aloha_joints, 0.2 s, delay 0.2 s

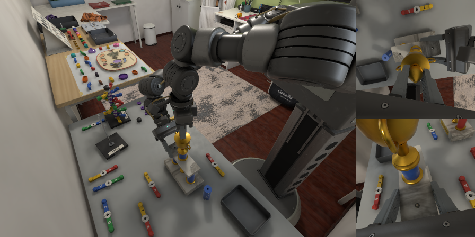R joints 68 16 -73 55 -70 26 18, 577 -33 130, -21 75 -63, 96 28 0, 56. L joints 111 -6 -115 71 -71 28 160, 568 1 279, 0 1 -100, -14 -99 -1, 24. Torso joints 757. Camera 687 383 727, -20 -69 -69, -95 30 -3
[1.929, -0.108, -2.010, 1.242, -1.236, 0.491, 2.784, 0.22, 1.183, 0.283, -1.280, 0.952, -1.213, 0.447, 0.323, 0.50, 0.757]

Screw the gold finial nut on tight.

[2.001, -0.134, -2.164, 1.299, -1.045, 0.580, 2.047, 0.09, 1.184, 0.282, -1.281, 0.945, -1.213, 0.454, 0.318, 0.36, 0.756]
